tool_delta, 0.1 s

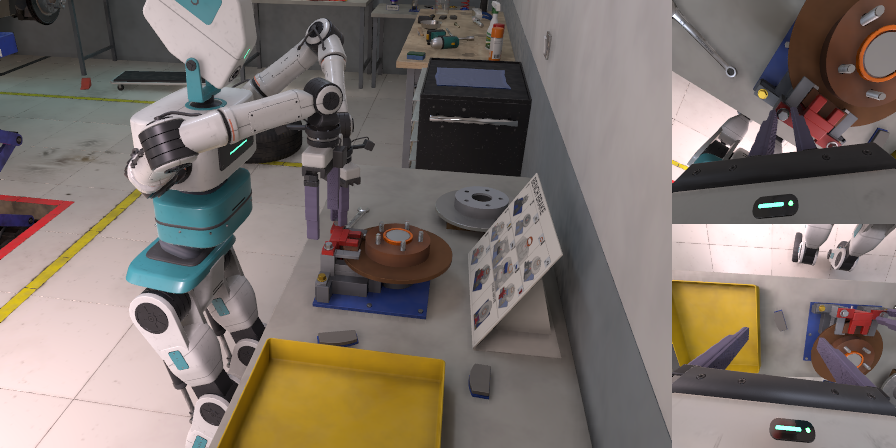R -24 601 1163, 0 100 0, 28 0 96, 128. L 10 769 1483, 0 100 0, 55 0 -84, 26. Base. Camera 909, 0 47 88, 100 0 0

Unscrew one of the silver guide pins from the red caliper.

R500500500 L500499500500500502500 B500500500
